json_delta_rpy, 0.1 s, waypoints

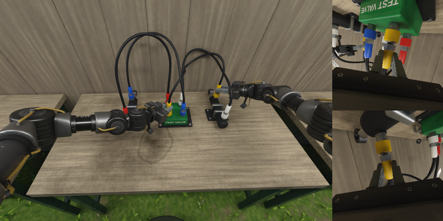R 765 -322 138, 60 70 -38, -76 65 -1, 20. L 638 -29 131, 68 -63 -37, 68 73 1, 20. Base. Camera 123 -1 660, 68 -2 -73, -3 -100 0

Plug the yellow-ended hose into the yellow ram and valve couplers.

{"right": {"position": {"x": 2.1, "y": 1.1, "z": -34.2}, "rotation": {"roll": -1.4, "pitch": 1.9, "yaw": -0.1}, "grip": 0.00}, "left": {"position": {"x": 1.1, "y": -2.1, "z": -32.2}, "rotation": {"roll": 1.7, "pitch": 2.2, "yaw": -0.1}, "grip": 0.00}, "base": {"forward": -0.3, "left": 0.0, "turn_left": 0.0}}
